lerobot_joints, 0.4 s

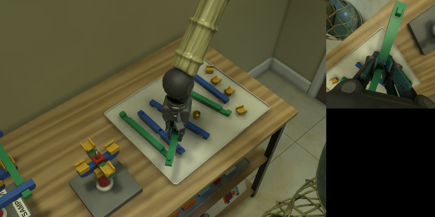R joints 125 16 40 116 -68 -44 -22, 620 -18 173, 0 0 -100, 99 13 0, 20. Torso joints 705. Base. Camera 420 650 1147, 22 -59 -78, -94 -34 0
{"j1.pos": 125.0, "j2.pos": 15.9, "j3.pos": 39.8, "j4.pos": 116.4, "j5.pos": -68.3, "j6.pos": -44.1, "j7.pos": -21.9, "grip.pos": 18, "t1.pos": 704.7, "forward.pos": 0.0, "left.pos": 0.0, "turn_left.pos": 0.0}

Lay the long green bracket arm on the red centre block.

{"j1.pos": 122.0, "j2.pos": 13.7, "j3.pos": 48.2, "j4.pos": 105.2, "j5.pos": -63.2, "j6.pos": -53.4, "j7.pos": -44.4, "grip.pos": 9, "t1.pos": 704.6, "forward.pos": 0.1, "left.pos": 0.0, "turn_left.pos": 0.0}
